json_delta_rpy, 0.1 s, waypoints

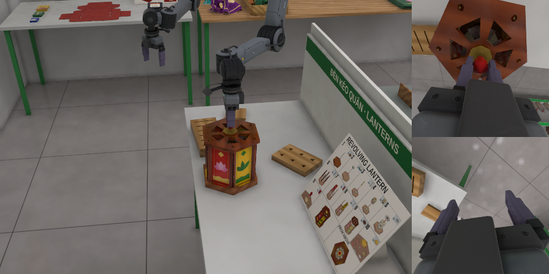R 260 -293 268, 0 0 -100, 0 -100 0, 94. L 484 320 257, 0 -1 -100, 75 66 0, 30. Base. Camera 1620 1143 1080, -65 -54 -54, -63 78 -2

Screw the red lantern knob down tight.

{"right": {"position": {"x": -0.2, "y": -0.2, "z": 0.0}}, "left": {"position": {"x": -0.2, "y": 0.2, "z": 0.0}, "rotation": {"roll": 0.0, "pitch": 0.0, "yaw": -48.1}, "grip": 0.26}, "base": {"forward": 0.2, "left": 0.2, "turn_left": 0.0}}
